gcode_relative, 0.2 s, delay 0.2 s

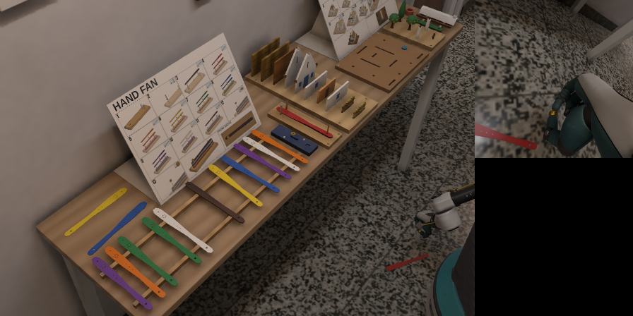R 234 -365 128, -2 4 -100, 19 -98 -4, 2, tips 18 34 106, 18 57 108, 6 44 65, -10 42 57, -22 42 52. Base. Camera 1001 895 1866, -2 -70 -72, -100 2 0

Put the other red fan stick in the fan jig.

G91 G1 X2.5 Y-0.1 Z-2.4 A0.0 B-0.2 C0.0 S0.0
